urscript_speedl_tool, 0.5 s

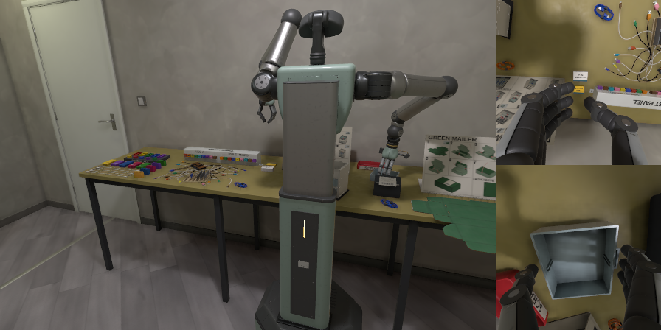R 746 613 1572, -8 100 2, -58 -3 -81, 126, tips 0 -74 145, 23 72 146, 0 72 147, -23 72 147. L 99 325 1756, -1 100 1, -94 -1 34, 15, tips 0 17 144, 23 -15 146, 0 -16 146, -23 -15 146. Base. Camera 659, -1 32 95, 100 4 0

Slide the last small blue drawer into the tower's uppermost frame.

speedl(in_tool([0.000, -0.001, 0.003, 0.04, 0.13, 0.00]), a=5) # right
rq_move(1) # right
set_thumb([0.000, 0.000, 0.000]) # right
set_index([0.000, 0.000, 0.000]) # right
set_middle([0.000, 0.000, 0.000]) # right
set_ring([0.000, 0.000, 0.000]) # right
speedl(in_tool([0.000, 0.001, 0.000, 0.00, 0.00, 0.00]), a=5) # left
rq_move(223) # left
set_thumb([0.000, 0.000, 0.000]) # left
set_index([0.000, 0.000, 0.000]) # left
set_middle([0.000, 0.000, 0.000]) # left
set_ring([0.000, 0.000, 0.000]) # left
set_base([0.000, 0.000, 0.000])
